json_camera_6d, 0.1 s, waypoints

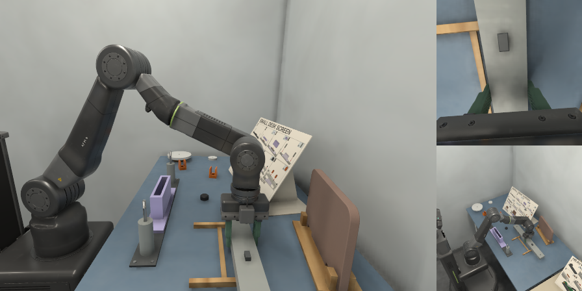R 59 239 572, -3 97 25, 100 2 6, 56. Base. Camera 405, 3 -97 -25
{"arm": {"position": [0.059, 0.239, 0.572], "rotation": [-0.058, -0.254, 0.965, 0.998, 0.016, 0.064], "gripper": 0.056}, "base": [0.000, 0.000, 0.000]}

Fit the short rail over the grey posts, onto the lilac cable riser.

{"arm": {"position": [0.041, 0.205, 0.577], "rotation": [-0.055, -0.255, 0.965, 0.998, 0.013, 0.060], "gripper": 0.046}, "base": [0.000, 0.000, -0.001]}
